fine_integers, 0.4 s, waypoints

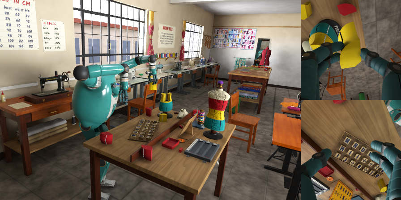R 291 -328 1072, 1 0 -100, -52 86 -1, 69, tips 0 -44 146, 12 43 147, -12 43 147. L 441 236 1114, 4 19 -98, -72 69 10, 29, tips 0 23 145, 12 -20 145, -12 -25 146. Base. Camera 607 -1707 1492, -9 96 -27, 99 11 5
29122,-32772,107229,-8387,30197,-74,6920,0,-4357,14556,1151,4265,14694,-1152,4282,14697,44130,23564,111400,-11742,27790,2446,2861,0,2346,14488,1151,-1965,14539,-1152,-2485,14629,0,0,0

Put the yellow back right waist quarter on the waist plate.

29133,-32766,107195,-8389,30203,-53,6954,0,-4339,14546,1152,4217,14707,-1151,4319,14698,56264,16486,113013,-12873,27228,2267,1414,0,1016,14072,1152,-1156,14318,-1152,-1047,14224,13,17,0
